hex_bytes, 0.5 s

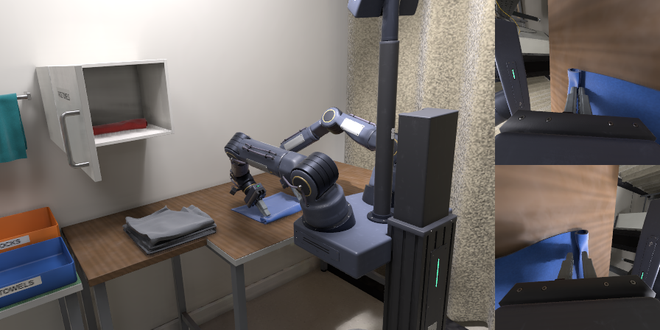R 205 627 1583, 40 75 -53, 45 -66 -60, 16. L 43 641 1443, 47 64 -61, -38 77 51, 3. Base. Camera 665, -2 28 96, 100 6 0

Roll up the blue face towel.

811900763BF680F804C068017FA8007F180B7F2F2B800800800
